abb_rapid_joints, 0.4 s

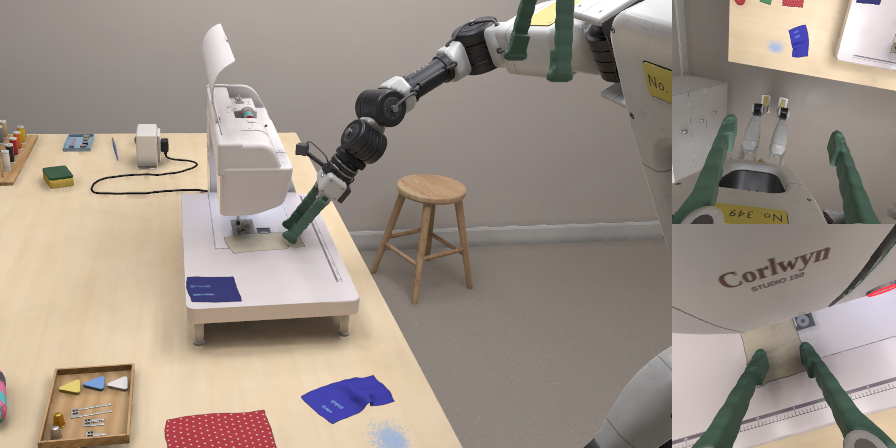R joints 82 75 -83 98 -31 -26 107, 602 -564 859, 57 -8 -82, -13 -99 0, 44. L joints 170 -5 -88 93 -81 53 -167, 349 -63 1328, 0 0 -100, 0 -100 0, 124. Torso joints 475. Camera 842 890 1517, -21 -89 -40, -98 20 6
T_ROB_R: MoveAbsJ [82.0,74.5,-83.0,98.0,-31.1,-25.7,106.6], vmax, fine, tool0;
T_ROB_R: g_MoveTo 44.4;
T_ROB_L: MoveAbsJ [169.6,-4.7,-88.3,92.9,-81.4,53.3,-167.2], vmax, fine, tool0;
T_ROB_L: g_MoveTo 124.0;
Set_torso [475.3];

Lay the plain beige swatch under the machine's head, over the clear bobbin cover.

T_ROB_R: MoveAbsJ [80.9,76.4,-82.1,94.0,-30.4,-22.1,105.5], vmax, fine, tool0;
T_ROB_R: g_MoveTo 44.7;
T_ROB_L: MoveAbsJ [169.7,-4.8,-88.4,92.8,-81.4,53.3,-167.3], vmax, fine, tool0;
